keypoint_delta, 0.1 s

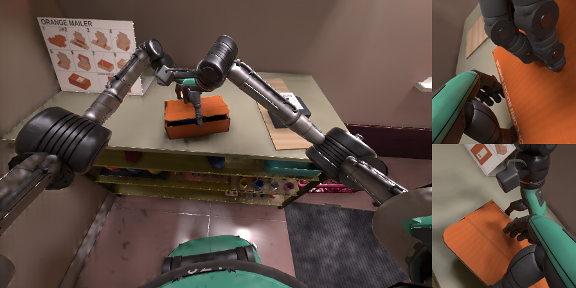R -70 308 379, -9 100 0, -46 -4 89, 96, tips 18 -16 122, 21 100 125, 4 101 125, -13 101 122, -28 99 105. L -109 374 535, -8 98 17, -95 -3 -31, 50, tips 15 -14 124, 22 -79 125, 4 -79 126, -13 -80 122, -27 -82 110. Base. Head -7 44. Camera 438, 1 79 61, 100 -2 0

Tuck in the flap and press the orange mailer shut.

R498516500494500510508500490t494526505i500499500m500499501r500499500l499502499 L502501499504500501496500497t503500500i502500500m500500500r500500500l501499500 B500500500
